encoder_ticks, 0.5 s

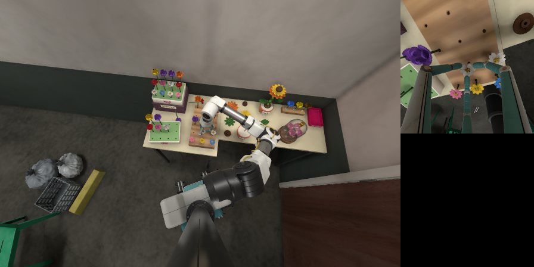R joints 30 48 -39 109 -121 95 30, 431 -192 100, 3 10 -99, -98 -18 -5, 33, tips 0 -22 199, 20 11 199, -21 12 199. Torso joints 478. Base. Camera 29 -28 1177, 34 -12 -93, -34 -94 0
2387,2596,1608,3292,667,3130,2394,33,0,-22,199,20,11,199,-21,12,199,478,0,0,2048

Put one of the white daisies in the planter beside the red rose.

2413,2600,1619,3315,693,3166,2410,18,0,-13,196,6,5,195,-7,4,194,478,0,0,2048
